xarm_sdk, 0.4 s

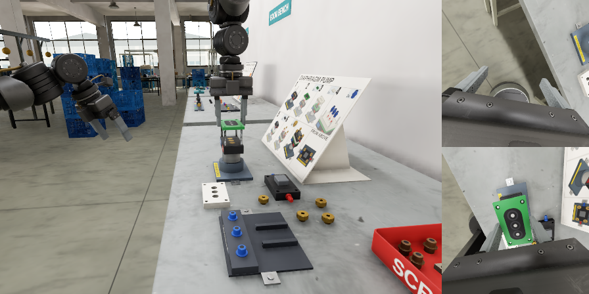R 599 -131 151, 0 0 -100, 64 -77 0, 57. L 426 157 111, 40 -11 -91, -3 -99 11, 110. Base. Camera -7 -512 298, 79 54 -29, 56 -83 -2
right.set_servo_cartesian([599.4, -131.1, 151.3, -179.9, 0.0, 40.0])
right.set_gripper_position(438)
left.set_servo_cartesian([426.5, 157.5, 111.2, 172.9, -23.8, 1.3])
left.set_gripper_position(850)
base.move(0.0, 0.0, 0.0)

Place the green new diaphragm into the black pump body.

right.set_servo_cartesian([598.7, -132.2, 145.0, -180.0, 0.0, 40.0])
right.set_gripper_position(361)
left.set_servo_cartesian([426.4, 157.4, 111.2, 172.9, -23.8, 1.4])
base.move(-0.2, 0.0, 0.0)
